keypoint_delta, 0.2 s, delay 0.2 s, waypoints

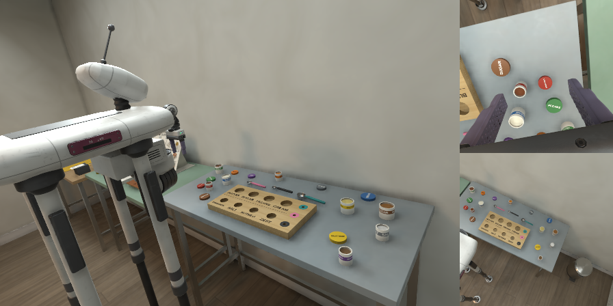R -342 386 1361, 0 100 -1, -73 1 68, 78. Base. Camera 649, -5 31 95, 99 16 0

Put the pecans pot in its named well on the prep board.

R550550579493501509507499495 B499500500
